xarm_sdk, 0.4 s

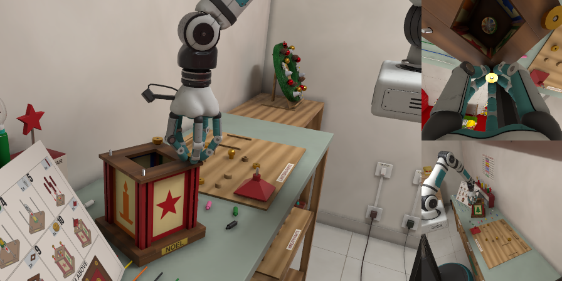R 495 363 206, 0 0 -100, -60 -80 0, 23, tips 0 -20 146, 18 -7 147, 11 16 146, -11 16 146, -19 -6 146. Base. Camera 155 1086 526, 36 -87 -34, -91 -40 6
arm.set_servo_cartesian([494.9, 362.9, 205.6, 179.8, 0.0, -36.5])
arm.set_gripper_position(123)
arm.move_thumb(0.0, -19.5, 146.2)
arm.move_index(18.4, -6.7, 146.7)
arm.move_middle(11.2, 16.0, 146.0)
arm.move_ring(-10.9, 16.0, 145.7)
arm.move_little(-18.6, -6.4, 146.0)
base.move(0.0, 0.0, 0.0)

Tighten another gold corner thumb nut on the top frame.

arm.set_servo_cartesian([495.1, 362.7, 207.0, 180.1, 0.0, 2.3])
arm.set_gripper_position(195)
arm.move_thumb(0.0, -25.2, 145.6)
arm.move_index(25.0, -8.7, 145.8)
arm.move_middle(14.8, 21.2, 145.7)
arm.move_ring(-14.9, 20.6, 145.8)
arm.move_little(-23.8, -8.3, 146.0)
base.move(0.0, -0.2, 0.0)
